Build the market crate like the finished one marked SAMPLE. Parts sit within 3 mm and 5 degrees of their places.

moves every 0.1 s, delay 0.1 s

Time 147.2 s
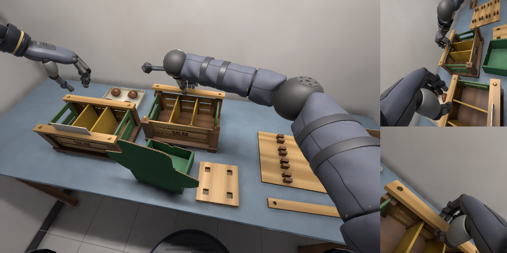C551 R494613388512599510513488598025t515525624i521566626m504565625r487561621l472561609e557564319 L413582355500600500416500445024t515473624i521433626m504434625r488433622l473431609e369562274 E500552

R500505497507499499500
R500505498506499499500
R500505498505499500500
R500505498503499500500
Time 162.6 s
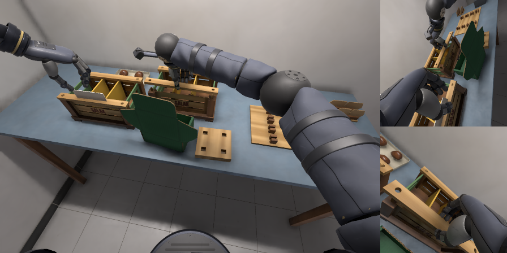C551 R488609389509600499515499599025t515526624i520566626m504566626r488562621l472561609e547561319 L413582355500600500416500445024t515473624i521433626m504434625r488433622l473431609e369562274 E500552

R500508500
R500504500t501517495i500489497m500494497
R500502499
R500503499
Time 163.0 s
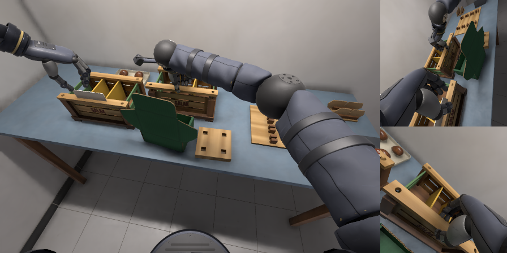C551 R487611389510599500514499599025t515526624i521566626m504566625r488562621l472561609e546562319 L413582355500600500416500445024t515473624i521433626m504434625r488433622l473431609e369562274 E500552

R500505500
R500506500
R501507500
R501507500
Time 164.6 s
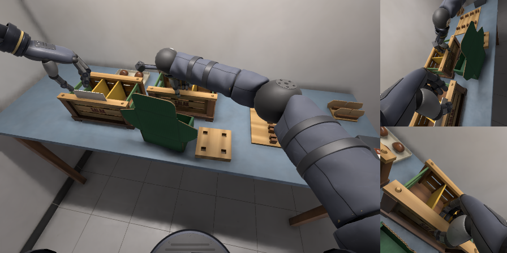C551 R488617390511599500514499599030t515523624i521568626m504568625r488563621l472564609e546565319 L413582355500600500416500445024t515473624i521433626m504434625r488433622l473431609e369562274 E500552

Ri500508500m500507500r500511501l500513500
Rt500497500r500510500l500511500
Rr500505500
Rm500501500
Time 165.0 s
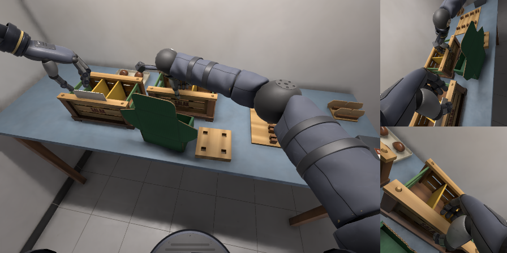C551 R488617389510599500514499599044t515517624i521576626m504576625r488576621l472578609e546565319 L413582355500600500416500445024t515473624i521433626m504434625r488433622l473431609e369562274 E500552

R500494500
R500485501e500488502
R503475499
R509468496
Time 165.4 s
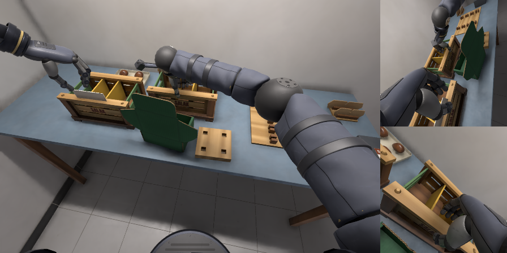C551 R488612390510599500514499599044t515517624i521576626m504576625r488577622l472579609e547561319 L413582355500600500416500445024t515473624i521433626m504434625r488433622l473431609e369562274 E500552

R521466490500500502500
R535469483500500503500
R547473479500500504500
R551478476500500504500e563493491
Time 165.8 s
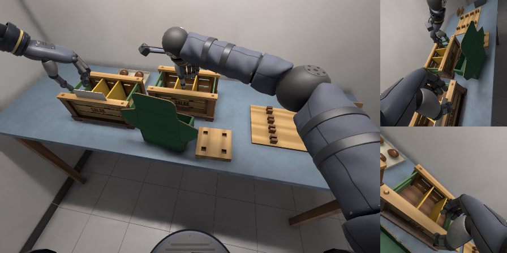C551 R499599384507600500514499599044t515517624i521576626m504576625r488577622l472579609e566557319 L413582355500600500416500445024t515473624i521433626m504434625r488433622l473431609e369562274 E500552

R549483476499500504500
R544487478499500504500
R535490483499500503500
R525494488
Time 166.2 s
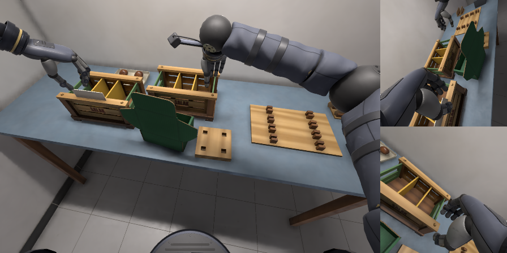C551 R518591375501600501514499599044t515517624i521576626m504576625r488577622l472579609e588555313 L413581355500600500416500445024t515473624i521433626m504434625r488433622l473431609e369561274 E500552

R514497493499500501500
R505499498
hold
hold
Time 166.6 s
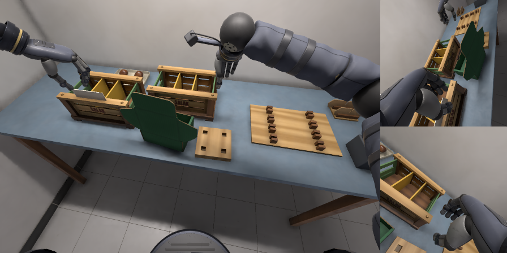C551 R523590372500600500514500599044t515517624i521576626m504576625r488577622l472579609e592556311 L413581355500600500416500445024t515473624i521433626m504434625r488433622l473431609e369561274 E500552

hold
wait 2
R501501499
hold
hold
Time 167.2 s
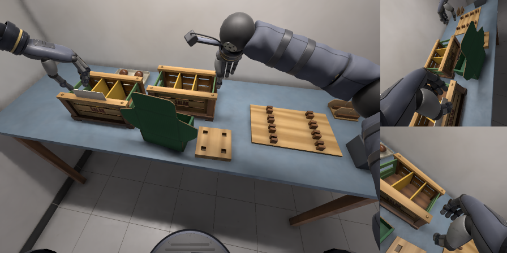C551 R524590372500600500514500599044t515517624i521576626m504576625r488577622l472579609e592556311 L413581355500600500416500445024t515473624i521433626m504434625r488433622l473431609e369561274 E500552

R500500500
hold
hold
hold
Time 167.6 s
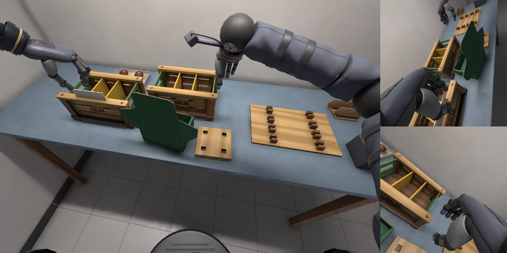C551 R524590372500600500514500599044t515517624i521576626m504576625r488577622l472579609e592556311 L413581355500600500416500445024t515473624i521433626m504434625r488433622l473431609e369561274 E500552

hold
hold
hold
hold
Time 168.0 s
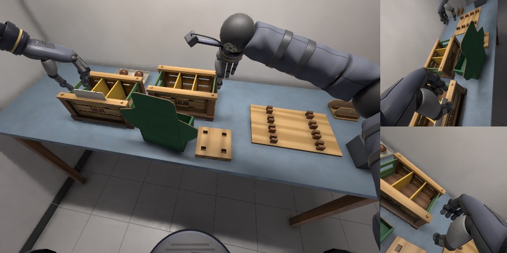C551 R524590372500600500514500599044t515517624i521576626m504576625r488577622l472579609e592556311 L413581355500600500416500445024t515473624i521433626m504434625r488433622l473431609e369561274 E500552

done
